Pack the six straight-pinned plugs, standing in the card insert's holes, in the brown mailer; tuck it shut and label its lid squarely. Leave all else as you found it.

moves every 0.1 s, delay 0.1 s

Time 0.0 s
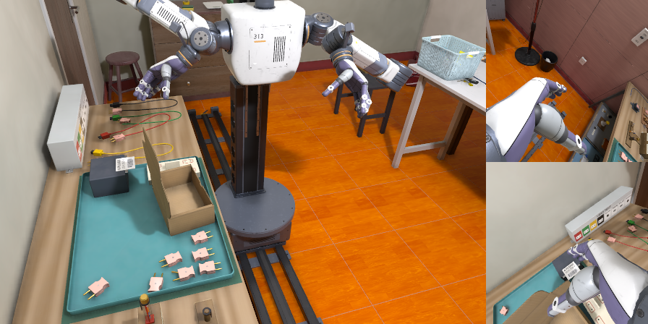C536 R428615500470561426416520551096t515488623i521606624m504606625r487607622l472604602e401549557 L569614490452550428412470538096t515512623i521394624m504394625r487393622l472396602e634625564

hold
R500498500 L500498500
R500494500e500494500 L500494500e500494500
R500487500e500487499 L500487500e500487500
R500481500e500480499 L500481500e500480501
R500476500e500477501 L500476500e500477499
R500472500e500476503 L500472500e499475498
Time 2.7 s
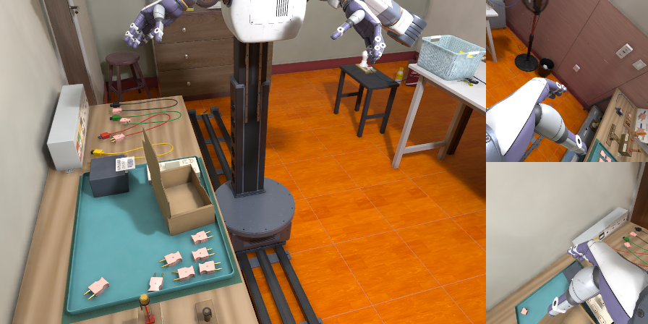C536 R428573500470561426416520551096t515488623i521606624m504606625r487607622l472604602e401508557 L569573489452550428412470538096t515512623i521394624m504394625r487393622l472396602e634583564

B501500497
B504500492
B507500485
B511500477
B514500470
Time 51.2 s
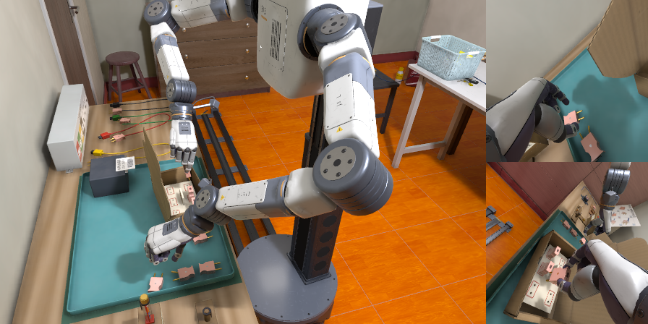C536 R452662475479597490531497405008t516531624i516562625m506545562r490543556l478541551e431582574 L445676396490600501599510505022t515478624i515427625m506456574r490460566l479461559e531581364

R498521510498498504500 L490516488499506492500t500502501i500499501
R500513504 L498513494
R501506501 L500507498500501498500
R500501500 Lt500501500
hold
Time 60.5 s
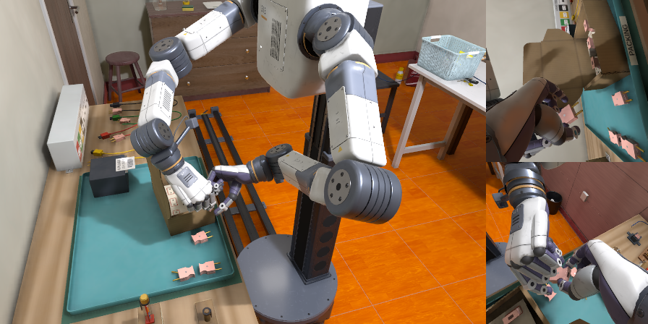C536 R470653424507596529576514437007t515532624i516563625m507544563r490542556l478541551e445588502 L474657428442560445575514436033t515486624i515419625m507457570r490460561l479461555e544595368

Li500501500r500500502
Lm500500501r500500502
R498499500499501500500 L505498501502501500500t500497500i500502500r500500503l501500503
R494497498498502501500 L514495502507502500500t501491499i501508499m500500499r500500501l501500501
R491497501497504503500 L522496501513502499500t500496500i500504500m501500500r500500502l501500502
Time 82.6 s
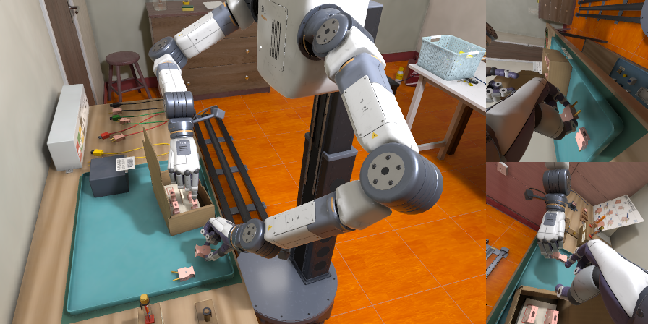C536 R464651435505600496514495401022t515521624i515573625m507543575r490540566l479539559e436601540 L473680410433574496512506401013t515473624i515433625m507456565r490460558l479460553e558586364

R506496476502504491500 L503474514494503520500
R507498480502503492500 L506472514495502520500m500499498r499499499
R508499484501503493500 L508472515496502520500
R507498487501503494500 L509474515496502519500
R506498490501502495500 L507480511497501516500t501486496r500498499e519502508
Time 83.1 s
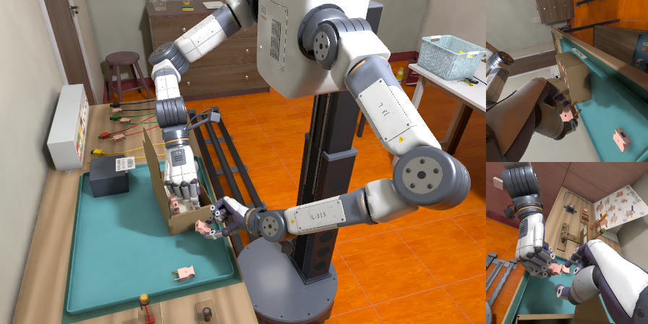C536 R467649423521598499507498400022t515521624i515573625m507543575r490540566l479539559e439601527 L475665418411544495506500400014t516473624i515433625m507455562r490459556l478459551e577589370

R505498492501502497500 L504486507498501512500e511503506
R503499495 L501493503
L500498502
R499500500500500500500 L500500501500500501500
hold
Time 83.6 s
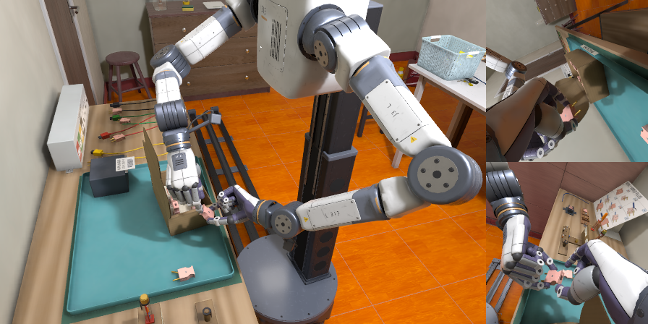C536 R469648420524597500505499400022t515521624i515573625m507543575r490540566l479539559e440602525 L476659420405532495505499400014t516473624i515433625m507455562r490457556l478459551e580590372

hold
hold
R502507500500500499500
R503513500500500498500e502504500
R504515500501499497500
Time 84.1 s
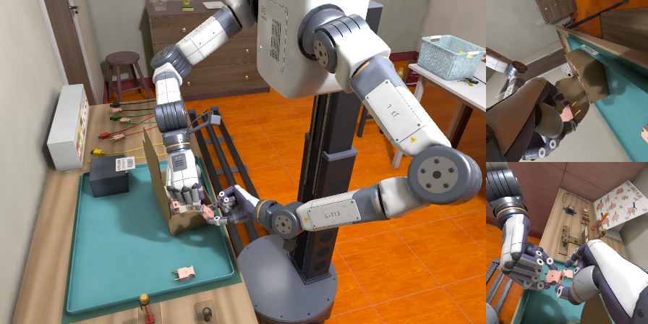C536 R470650420525597500505499400022t515521624i515573625m507543575r490540566l479539559e440602525 L476659420405531495505499400014t516473624i515433625m507455562r490457556l478459551e580590372

R503512500t500504500i500496500
R502509500
R502506501500500499500t500504500
R501503500t500503500i500496500
Rt500503500
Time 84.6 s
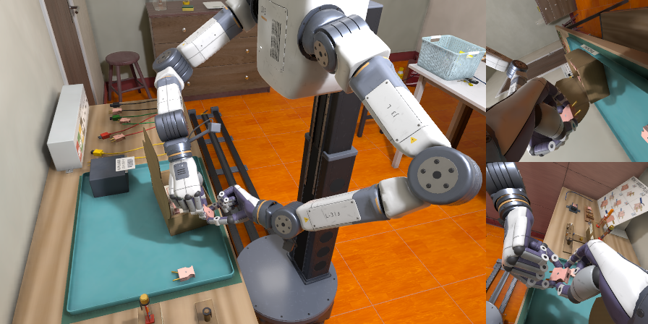C536 R471655420528596501506499400016t515525624i515569625m507543574r490540566l479539559e441604525 L476659420405531495505499400014t516473624i515433625m507455562r490457556l478459551e580590372

R500500500t500503500i500496500
Rt500503500i500496500
Rt500503500i500496500
Rt499503500i500496500
Rt500499500i500500501
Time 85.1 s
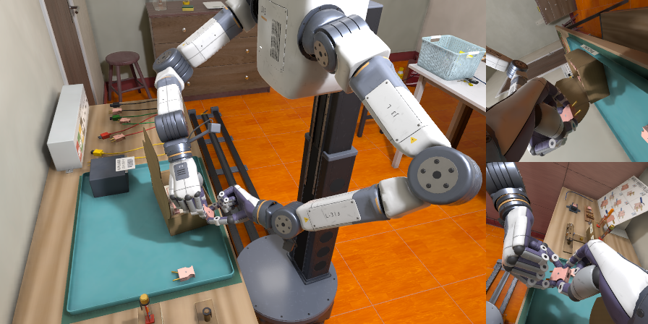C536 R471655420528596501506499400010t515529624i515564625m507543574r490540566l479539559e442604525 L476659420405531495505499400014t516472624i515433625m507455562r490457556l478459551e580590372

Rt500505499i501494499m500500499r500500499
Rt501511497i502488496m500500497r500500497l500500498
Rt502516495i503483494
Rm500500497r500500497l501500497
Rt501516495i502484494m500500497r500500497
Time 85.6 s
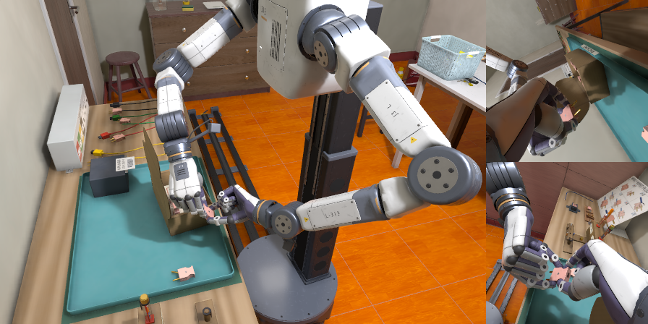C536 R471655420528596501506499400007t515531624i516562625m507543572r490540563l479539558e442604525 L476659421405531495505499400014t516472624i515433625m507455562r490457556l478459551e580590372

Rm500500497l501501497
Rm500500497r500500497 Lt500493498i501507498
Ri503484495m500500497r500500497l500500498 Lt500499500i500501500
Rm500500497l500500498 Lt500502500i500498500
Rm500500497r499501497l500500498 Lt500504500i500496500
Lt500509500i500493500m500501503r500501502l500501502
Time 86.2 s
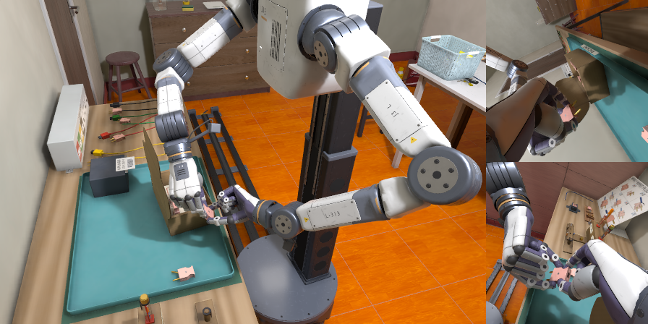C536 R471655420528596501506499400006t515532623i516563625m507543567r491540559l479540554e442604525 L476659420405531495505499400016t516473624i515431626m507455562r490457556l478459551e580590372

Rm500501497l500501499 Li500493500m500501506r500504503l501503503
Li500497500r500501505l500502505
Lt499502500m500500506r500501504l500501503
Rt502515496m500501499r500502499l500501499 Lm500500506r500499505l500500502
Lm500500505r500501505l501500502
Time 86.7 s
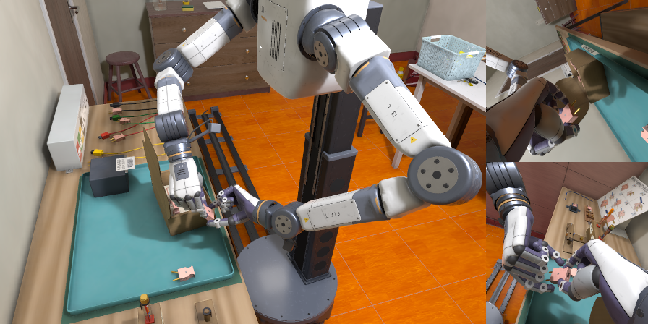C536 R471655420528596501506499400007t515532623i516563625m507544563r490541557l479541552e442604525 L476659420405531495505499400027t516482624i515424625m507456569r490459560l478461555e580590372

R498499501 L504496500502500498500t500496500i500503500l501500504
R495496503500500502500 L510489501506499495500t501490499i501508499m499500500r500500501l501500502
R494495507500499503500 L513483501511499492500t500496500i500504500m500500501r500500501l500500502
R495495513500499505500 L510480502514498490500t500501500i500499500l500500501
R496498518501498506500 L504480501516497490500
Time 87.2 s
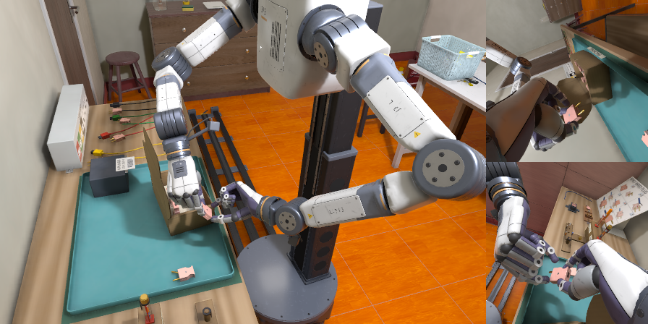C536 R469654421526597501506499400007t515532624i516563625m507545563r490543556l478542551e441603526 L480656421407537497506506400018t516475624i516430625m506456573r490460565l479461558e580584370

R496498521501498507500 L500480501516496489500
R496500522500498507500 L497481500516496489500
R495500523499498507500 L496482500516496489500
R494501523499498507500 L494483500516495490500
R493501523499498507500 L492483501516495490500
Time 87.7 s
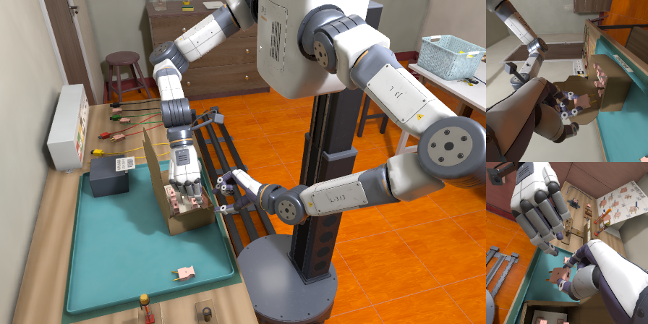C536 R467653432514599502509500400007t515532624i516563625m507545563r490543556l478542551e437602535 L480647421416555504516531406023t515479624i515426625m507456574r490460566l479461559e577573366

R493502522499498507500 L490484501516494490500t500496500i500505500
R492502522499498506500 L489485501516493490500
R491503521499498506500 L488485501516493490500t500496500
R490503521499498506500e496495522 L487485501516493490500t500496500i500505500
R490503521498498506500e497494522 L486486502516492491500
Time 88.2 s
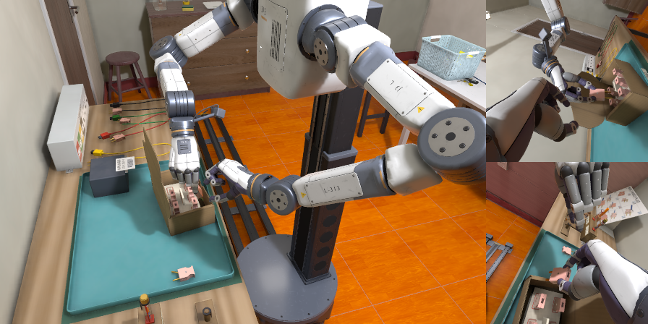C536 R462654444502600500513500401007t515532624i516563625m507545563r490543556l478542551e435601548 L475638422428568514535552422017t515475624i515431625m507456574r490460566l479461559e575570364

R488503521498498506500 L484486503516492491500t500497500i500504500
R488503520498498506500 L483487503515492491500t500499500i500502500
R488503520498498506500 L482487503515491491500t500494499i500507499m500500499r500500499l500500499
R487504519498498506500t503515495 L482487504515490491500t500498499i500503499m499500500r499500500l500499500
R487504519498497506500 L481488505515490491500t500492498i501509498m500500498r500500498l500499499
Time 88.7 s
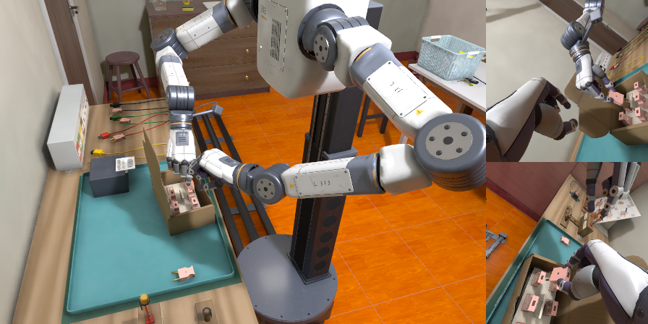C536 R457655453492600496516498401007t515532624i516563625m507545563r490543556l478542551e435599558 L468633424436574522553563442011t515472624i515436625m507456574r490460566l479461559e574574365

R487505519498497506500 L480489507515489491500t500501501i500497501m500500501r500500501l500500501
R487505518498497506500 L479489508514489491500
R486506518498497506500 L480489509514489492500i499494501
R486506518497496506500 L479489509513489492500
R486507518498496506500 L479491510513488492500
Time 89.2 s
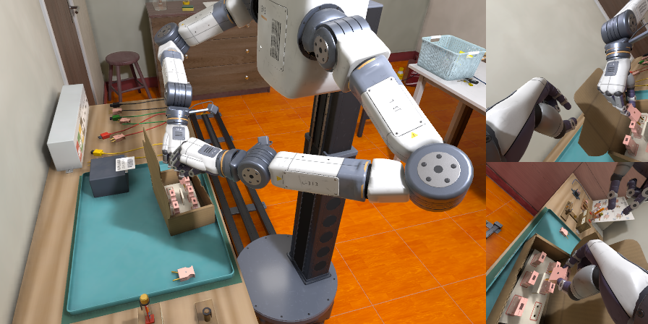C536 R449658463481598492521496402007t516532624i516563625m507545563r490543556l478542551e436597569 L458627428444577531571564470009t515470624i516437626m506456574r490460566l478461560e575592372

R485508517498496507500 L478491512513487492500
R486509516498496507500 L478491514513486492500
R487511515498496506500 L479491516513486492500
R488512513499496505500 L479492519512486492500
R490513510499497505500 L479493522512486492500
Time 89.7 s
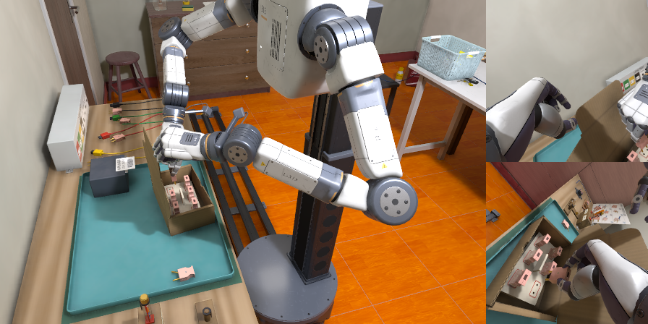C536 R442662471471595487529495404007t516532624i516563625m507545563r490543556l478542551e438595578 L448622435447577536583556502010t515471625i515436625m506456575r490460566l478461560e569625396

R494513507499497504500 L480493524512487492500
R496513505 L482494526511487493500
R497511503500499501500 L485497526509488494500
R499509501 L488500524507490495500e478512540
R500507501500500501500 L491502517504494497500e486506522
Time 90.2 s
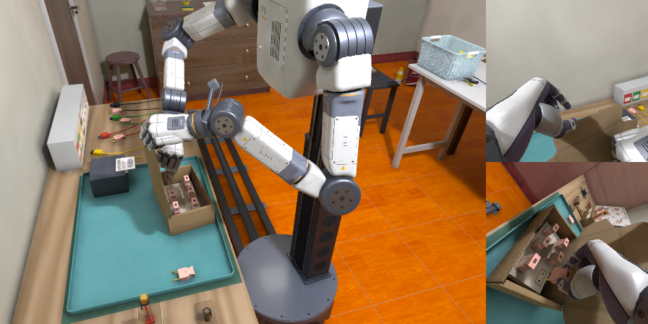C536 R439668474467593485533496406007t516532624i516563625m507545563r490543556l478542551e439596581 L439619447449576540586541531010t515471625i515436625m506456575r490460566l478461560e552640423

L496501508502497499500e494502508
Le499500501
hold
L500501500
R500500500
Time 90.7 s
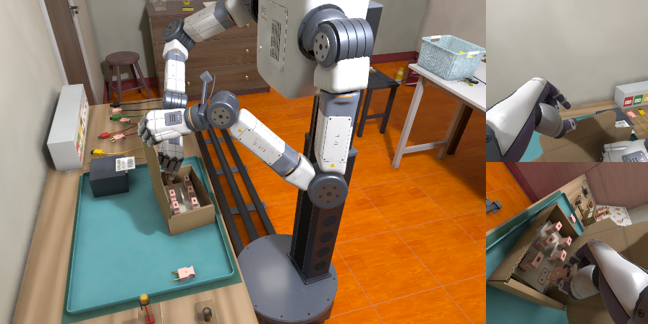C536 R439670474466593485533497406007t516532624i516563625m507545563r490543556l478542551e440597581 L436619451448576540585538538010t515471625i515436625m506456575r490460566l478461560e548642429

R500502500
R500505500499499501500
R500506500
R500506500
R500506500
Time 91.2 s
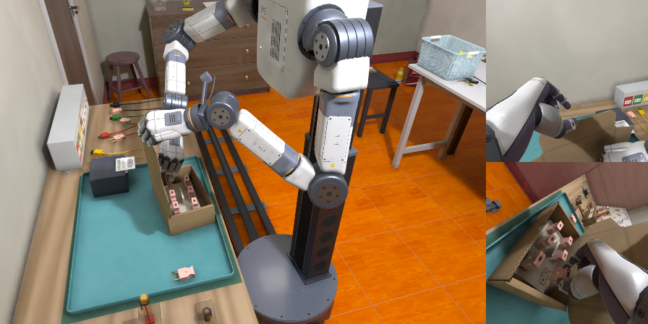C536 R439672474465592483534496406007t516532624i516563625m507545563r490543556l478542551e440598581 L436620452448576540585538538010t515471625i515436625m506456575r490460566l478461560e548642429

R500506500
R500506500
R500506500
R500506500
R500506500
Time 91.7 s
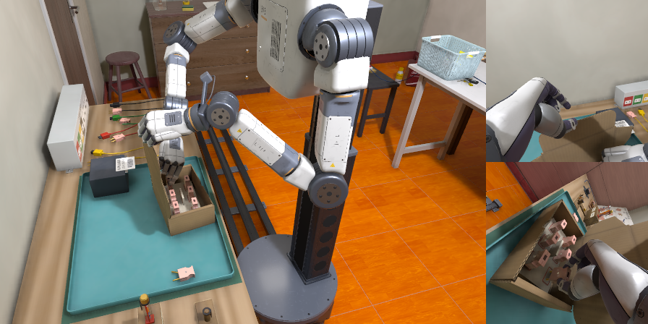C536 R439674475465592484534496406007t516532624i516563625m507545563r490543556l478542551e441599580 L436620452448576540585538538010t515471625i515436625m506456575r490460566l478461560e548642429

R501506500
R501506500
R500504500
hold
R500501500
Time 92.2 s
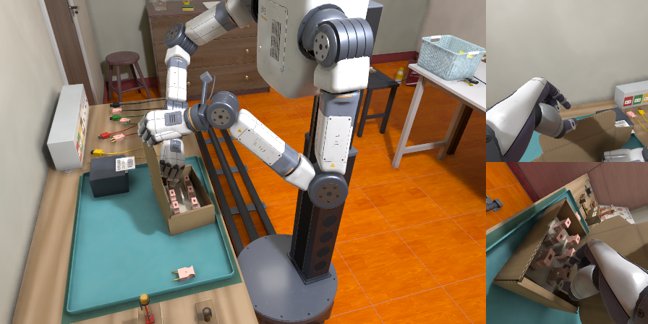C536 R439677475465592483534496406007t516532624i516563625m507545563r490543556l478542551e441601580 L436620452448576540585538538010t515471625i515436625m506456575r490460566l478461560e548642429

hold
Rt501515495
Rt500510498i501489497 L500502500
Rt500502499i500497499 L500511500e508498492
Rt500498500i500501500 L500519500e514498492
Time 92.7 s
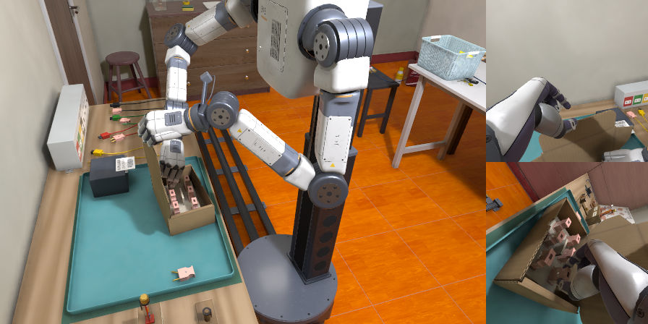C536 R439678475465592483534496406007t516532624i516563625m507545563r490543556l478542551e441601580 L436620452448576540585538538010t515471625i515436625m506456575r490460566l478461560e548642429

Rt500497500i500504500 L501522499e515499496
Rt500494500i500507500m500500501r500500501l500500501 L501520499500501501500t500494500i500504500e513500501
Rt500493500i500507500m500499505r500500503l500499504e499498499 L501515500e510500501
R499498501i500504500m500498507r500499503l500499503 L500509500t500494500i501504500e506499501
R500494500i499501500m500498508r500498507l501498505 L500505500t500495500i501505500e502499501
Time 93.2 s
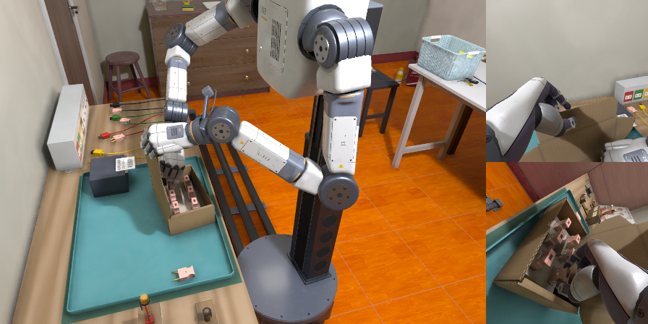C536 R439677475465592483534496406018t516524624i516571626m507544565r490542558l478541553e441600580 L437629451448575540584539537004t515466625i515439625m506456575r490460566l478461560e555641427

R500489500t499499501m499500506l500500503 Lt500495500e501500501
R499483499m499500504r500500504l500500503 L499505500t500495500i500504500
R500479502500502500500r500500502l500500502 Lt499500499i500505500
R504478510499506497500m500500502r500500502
R508481519498510494500 L501505501500500501500t500500499i501505500
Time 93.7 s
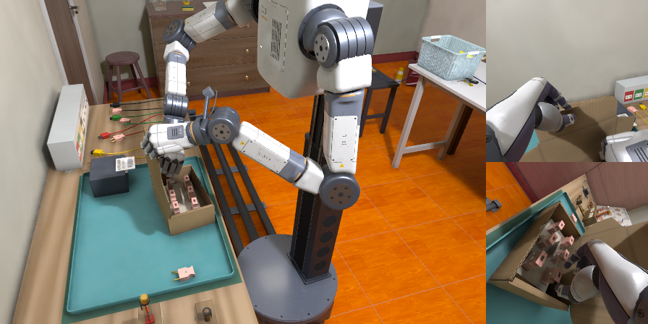C536 R439670475465592484532496405020t515522625i515571626m506543573r490541564l478540558e441597583 L437629451448576540584539536000t515463625i516445626m506456575r490459566l478461560e555641427

R508482523497514492500l501500501 L504507502498500505500t500491498i501506498m500500499l501500499
R506483524497516491500 L507509503497500509500t502481494i503515493m500500497r500500498l501500497
R503484524497517491500 L509511504495500512500t503473489i505523487r500500497
R499486523497517490500l500499501 L509513504494499515500m500500497r500500497
R496487522497517490500 L509514504494499517500m500500497r500500497l501500497
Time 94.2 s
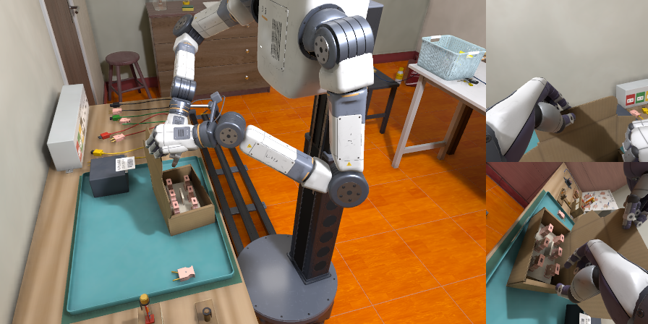C536 R443661487475596486506488401020t515523625i515571626m506543574r490541566l479540559e450596598 L439630453438570534578553533000t516460624i517447625m506456572r490458563l479461557e565640431

R494488521496517490500t500503500i500498500 L510515504494500518500m500500497r500499498
R492490519496517490500t501510498i501491498m500500499r500500499l500500499 L511517504494500518500m500500497r500499498
R489491517495517490500t500503500i500496500m500501500r500499500l501500500 L510518503494500518500m500500497r500499498l500500498
R487491515495516490500t501511498i501490498m500500499r500500499l501500499 L509519503494500518500
R487492514495516490500t500499500i500501500m500500501r500500501l500500501 L508518503493501518500i505523489m500500497r500500498l500499498
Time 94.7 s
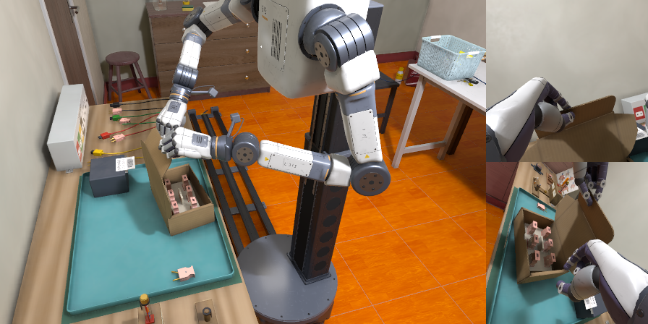C536 R441656497486598485477482404010t516529624i516565625m506543573r490540565l479539559e456593607 L444633455420554527560576525000t516459624i516447625m507456568r490456560l479461554e577638438

R486493513494516490500t500510498i501491498m500500499r500500499l500500499 L508518502493501517500
R485495511493516490500t499496501i499503501m500500501r500500501l500500501 L506518502494500516500m500500497r500500498
R484496509493515490500 L505518501494500514500
R484497507493515489500 L503517501494500513500m500499498r500500498l500499499
R484498505492515489500 L501516500495500511500
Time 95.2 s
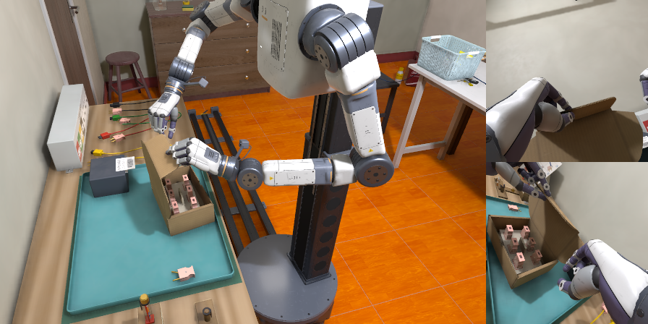C536 R434652503498597476449478417008t515531624i515563625m506543574r490540566l479539560e461589613 L447639456408531522535593515000t515458624i516446625m507456564r490456557l479460552e580637445

R484499503492515490500 L500512499497500506500t502485494i503516493
R484499502492515491500 L499502498501500497500t501496499i501504499m500501500r500500501l500501501
R486500500491515490500 L498492498505500488500t501501500i500498500m500501501r500500501
R487502498491514490500e504508499 L496485497507500483500t500503500i499496500
R487502496490514490500e504511497 L494483496508500482500t501507500i499493500m500500502r500500501l501500501
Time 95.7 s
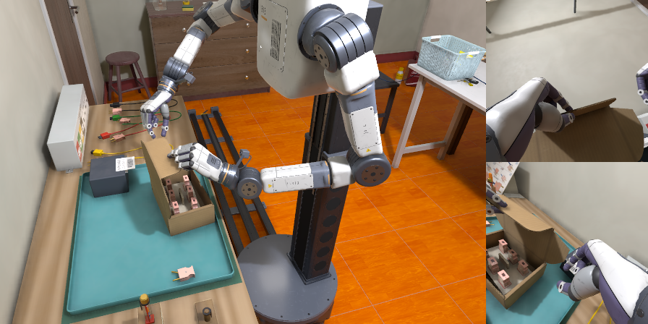C536 R427651504507592461425479437011t515528624i515565625m506543574r490540566l479539560e465590615 L448641457406528522531594514000t515460624i517445625m507456563r490456557l478460552e579637445

R487503494490514491500e506515496 L492484496508500482500t500512500i498490500m500500502r500502503l501501502
R488503493490515491500 L495484498508500482500t500509500i499491500m500501507r500503506l500501505
R489503493490515491500 L505482503508500484500t500506500i499495500r500504506
R490503493490515490500 L515480502507500486500i500499500m500500504r500500504l500500503
R492503493490514490500 L519484488508501491500i500501500m500500502r500500502l501500502
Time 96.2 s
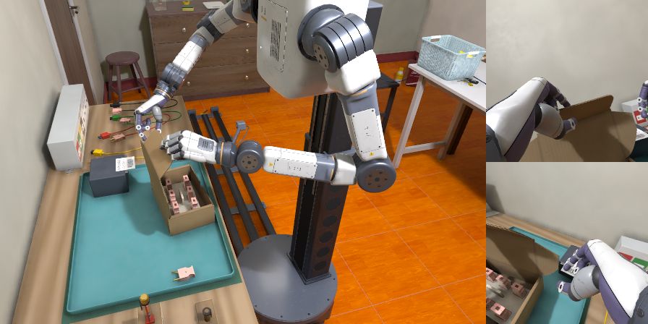C536 R421652501510582443409484461011t515528624i515565625m506543574r490540566l479539560e468598613 L447633456419552527558578525010t515471624i515434625m507457570r490459563l478461556e581637439

R493503494491514491500 L519490470510502494500m499500502r500500502l501500502
R493502494492514491500 L519497455513503493500
R493501496493513491500 L519500448515504491500m500500502
R495500499494511493500 L519503448515503489500m500500502
R497499502496508495500 L518507451514501488500
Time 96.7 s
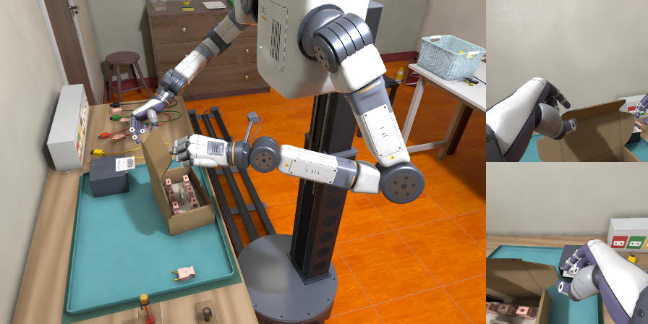C536 R417653498507570429401496486011t515528624i515565625m506543574r490540566l479539560e474608609 L457629441429557541570562536011t515472624i515434625m506457573r490460566l479461559e588628416

R499499502498504497500 L516511455513499486500
L513515459512497485500
L509519465511495485500e502470470
L503523473510493485500e496485482
L494526483508491485500e489509499
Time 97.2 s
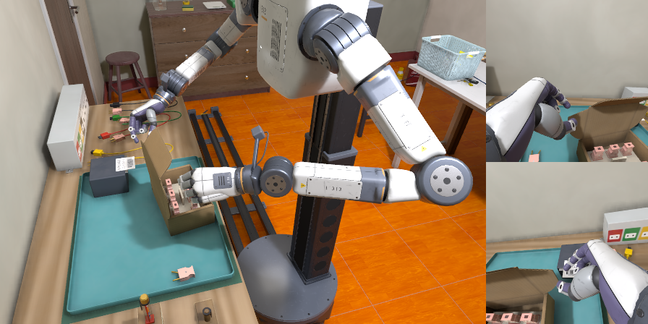C536 R416652498505567426400500493011t515528624i515565625m506543574r490540566l479539560e476610609 L464635420442562553581534548011t515472624i515434625m506457574r490460566l479461559e593608392

L484528493507490485500e481531516
L473529502507488487500e471547530
L469526506507489490500e467546533
L476520502507491492500e473531522
L487513496505494494500
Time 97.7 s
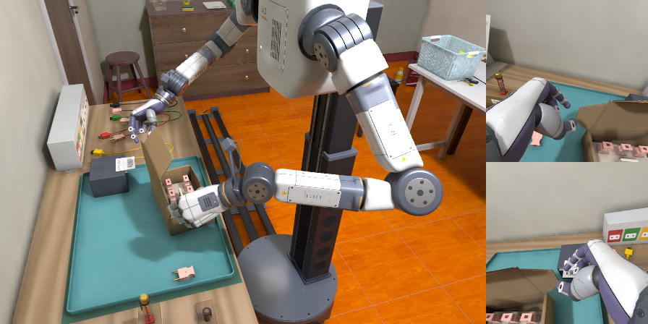C536 R416652498505567426400500493011t515528624i515565625m506543574r490540566l479539560e476610609 L456649416448567553576507565011t515472624i515434625m506457574r490460566l479461559e582622399

L496506495
L499502498
hold
hold
R496500499500499500500 L497499506501499500500
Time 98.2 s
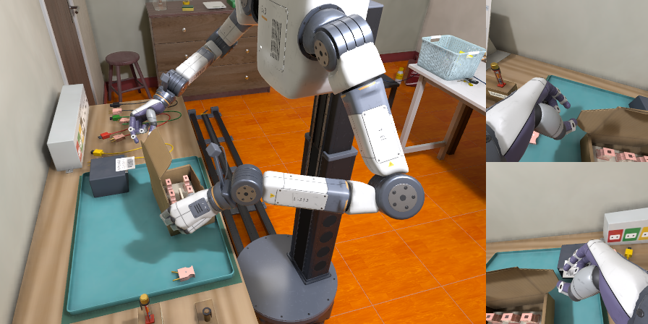C536 R416652498505567426400500493011t515528624i515565625m506543574r490540566l479539560e476610609 L452652415449567553572500569011t515472624i515434625m506457574r490460566l479461559e578625402

R495500496 L495499512
R499500491500499500500 L496499510501499501500
R505500486 L498499505
R507499484 L497500507
R507499485 L495500510e494506506
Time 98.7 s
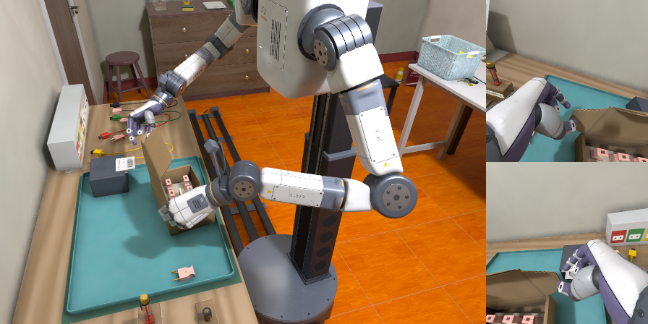C536 R415652495506567426400500492011t515528624i515565625m506543574r490540566l479539560e475612606 L451652419448566553571500570011t515472624i515434625m506457574r490460566l479461559e576628405

R505500491 L496500509e494497491
Le496486473
Le495478463
R500500499 Le493476463
Le491476465
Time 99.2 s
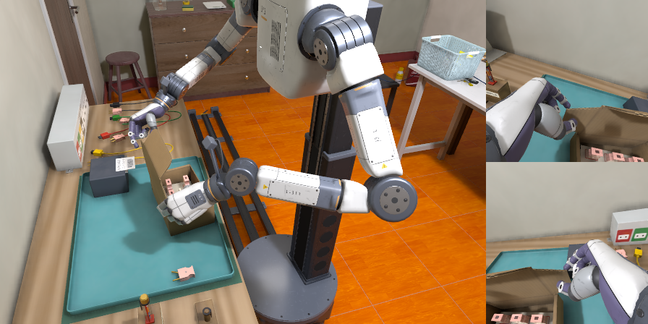C536 R417652491506567426400500492011t515528624i515565625m506543574r490540566l479539560e475615603 L449652422448566553571500570011t515472624i515434625m506457574r490460566l479461559e574625398

Le490476468
Le488476470
Le487476473
Rt500506500i500496500 L499500501t500496500i500505500e487479478
R501500498 L499500502e491489488
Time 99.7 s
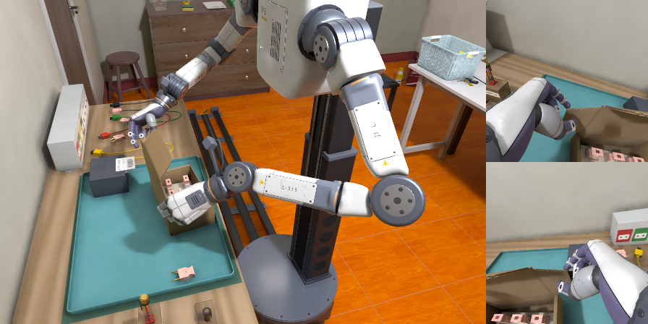C536 R417652491506567426400500492011t515528624i515565625m506543574r490540566l479539560e475615603 L449652422447566553571500570011t515472624i515434625m506457574r490460566l479461559e568611381

R502500496t500506500i500496500 L498500504e495498497
Rt500505500i500496500 Lt500497500i501505500
Rt500505500i500496500 Lt500497500i501505500
Rt500505500i500495500 Lt500497500i501505500
Rt500505500i500495500 Lt500497500i500505500
